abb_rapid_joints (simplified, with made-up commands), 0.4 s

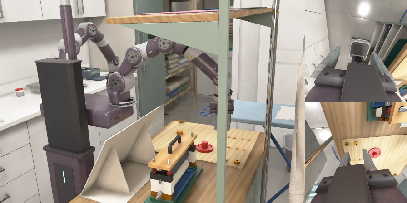R joints 87 37 19 73 6 51 82, 103 -670 196, 8 0 -100, -12 99 -1, 41. L joints -8 22 27 96 0 36 8, 444 134 178, 0 0 -100, 0 -100 0, 94. Torso joints 772. Base. Camera -1117 -1024 693, 83 47 -28, 48 -88 -5
T_ROB_R: MoveAbsJ [87.2,37.0,19.0,72.7,6.3,51.0,82.0], v10, fine, tool0;
T_ROB_R: g_MoveTo 40.8;
T_ROB_L: MoveAbsJ [-7.9,21.9,26.9,95.7,0.1,35.6,7.8], v10, fine, tool0;
T_ROB_L: g_MoveTo 94.0;
Set_torso [772.2];
Set_base [0.0,0.0,0.0];

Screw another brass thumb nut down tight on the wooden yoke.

T_ROB_R: MoveAbsJ [82.9,52.5,15.9,58.6,3.0,52.1,46.5], v200, fine, tool0;
Set_base [0.0,0.1,0.0];
